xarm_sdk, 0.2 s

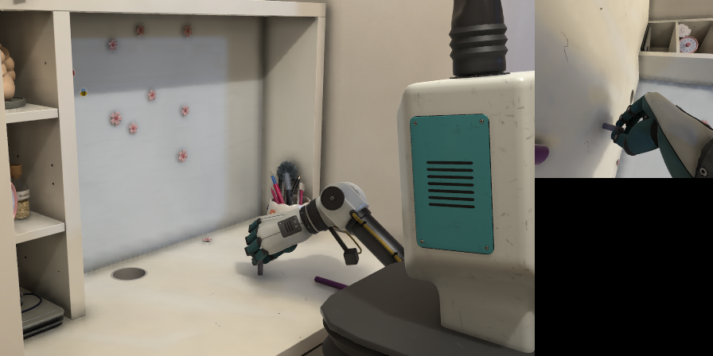R 549 -199 38, 74 -21 -64, 27 96 0, 1, tips 22 34 124, 21 55 126, 5 43 114, -10 38 106, -21 42 98. Camera -280 769 513, 62 -75 -23, -76 -64 1
arm.set_servo_cartesian([548.9, -199.1, 38.3, 179.8, 50.1, 164.0])
arm.set_gripper_position(5)
arm.move_thumb(21.9, 33.8, 124.0)
arm.move_index(21.4, 55.3, 126.0)
arm.move_middle(5.0, 43.5, 113.7)
arm.move_ring(-10.2, 38.2, 106.2)
arm.move_little(-21.3, 41.9, 97.9)

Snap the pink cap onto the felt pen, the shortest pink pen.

arm.set_servo_cartesian([548.8, -198.8, 43.5, 179.9, 50.0, 164.1])
arm.set_gripper_position(3)
arm.move_thumb(19.8, 40.6, 125.1)
arm.move_index(20.7, 50.9, 124.7)
arm.move_middle(5.0, 42.8, 114.7)
arm.move_ring(-9.9, 38.8, 106.6)
arm.move_little(-21.3, 42.4, 97.9)
